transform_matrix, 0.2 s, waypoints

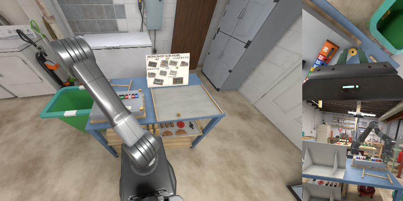R 588 313 95, 0 0 -100, 77 63 0, 33. Camera -90 -13 667, 66 -12 -74, -18 -98 0
matrix: -0.632 0.775 0.001 0.588 0.775 0.632 -0.003 0.313 -0.003 -0.001 -1.000 0.095; gripper: 0.033

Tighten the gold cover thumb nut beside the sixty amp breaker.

matrix: -0.919 0.395 0.001 0.588 0.395 0.919 -0.003 0.314 -0.002 -0.003 -1.000 0.094
